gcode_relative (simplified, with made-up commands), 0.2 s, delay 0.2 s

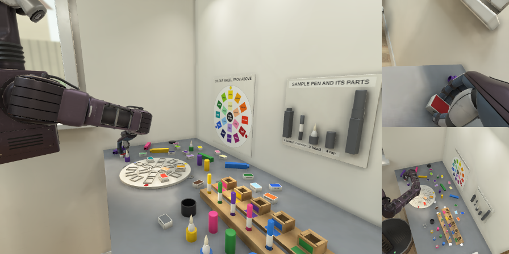R 466 219 19, 0 0 -100, -16 99 0, 21, tips 13 20 104, 20 54 106, 5 54 106, -8 34 55, -18 33 50. Base. Camera -32 -690 349, 74 65 -19, 66 -75 -1

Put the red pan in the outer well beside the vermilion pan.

G91 G1 X-4.0 Y-14.9 Z33.4 A0.0 B0.1 C1.9 S4.7
M100 (index) -0.1 -1.2 -0.3
M100 (middle) 0.1 -1.5 -0.5
M100 (little) 0.4 0.0 -0.9
